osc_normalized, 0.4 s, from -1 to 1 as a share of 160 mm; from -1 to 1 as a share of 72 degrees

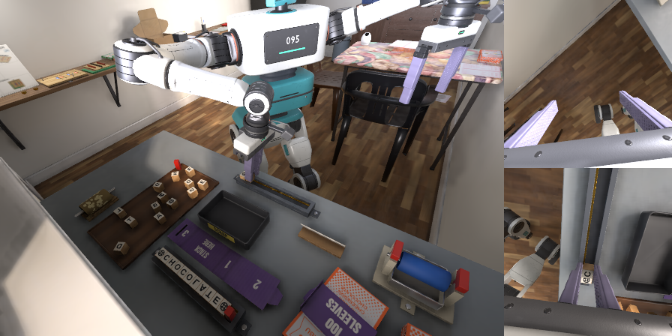R 381 -267 50, -15 -9 -98, 51 -86 0, 23. L 481 229 228, 0 0 -100, 0 -100 0, 128. Camera 873 -435 526, -71 25 -66, 39 92 -8

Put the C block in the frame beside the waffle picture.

[-0.010, -0.014, -0.068, 0.000, 0.000, 0.000, 0.77, 0.000, 0.000, 0.000, 0.000, 0.000, 0.000, -1.00]
